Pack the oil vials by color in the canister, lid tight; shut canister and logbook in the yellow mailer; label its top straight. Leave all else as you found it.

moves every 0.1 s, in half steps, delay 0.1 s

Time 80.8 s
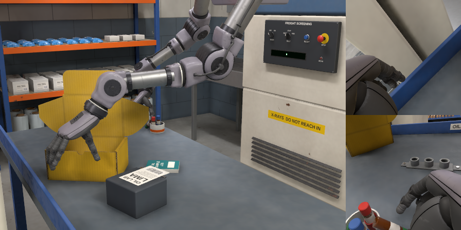C515 R472617671542575449418507443017t515524624i522569626m505543574r489540566l473538560e527523707 L435599505500600500594500535096t515512623i526395624m505394625r484394622l460398603e531539545

R499530498t500505500i500495500
R500522500t500504500i500495500
R500514500t500504500i500494500
Rt500504500i500494500
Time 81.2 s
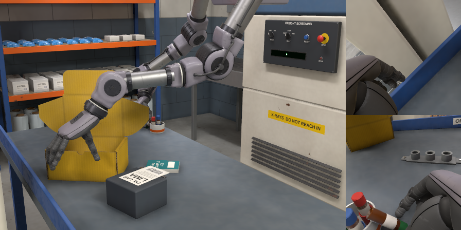C515 R472623671543574449419507442008t515530624i522563626m505543574r489540566l473538560e524528701 L435599505500600500594500535096t515512623i526395624m505394625r484394622l460398603e531539545

Rt500504500i500494500
Rt500499500
Rt500505499i499494498r500500499l500500499
Rt501511496i499490495m500500497r500500497l500500498
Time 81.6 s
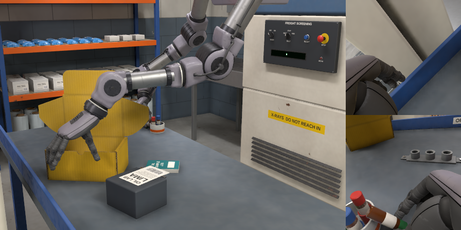C515 R472623671543575449419507442005t515531625i521558626m505543574r489540566l473538560e523528700 L435599505500600500594500535096t515512623i526395624m505394625r484394622l460398603e531539545

Rt502516495i499487494l500500497
R500498500m500500497r500500497
R498492501i499487495m500500497r500500497l500500498
R498482504m500500497r500500497l500500498
